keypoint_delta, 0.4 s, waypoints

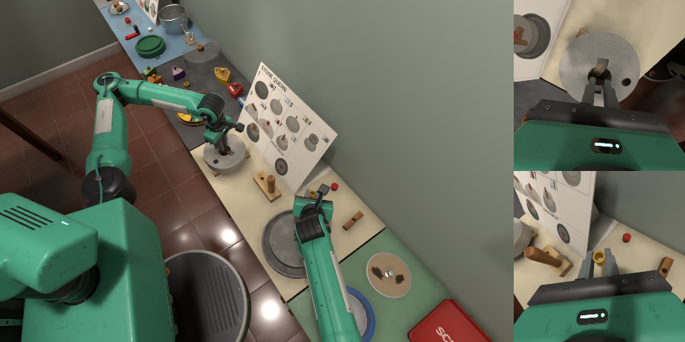R 129 797 356, 15 62 77, 98 0 -19, 21. L -186 831 585, 0 100 0, -51 0 -86, 16. Base. Camera 924, -6 87 49, 100 7 0

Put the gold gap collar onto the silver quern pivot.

R454461392509501497487501501 L500500500 B500500500
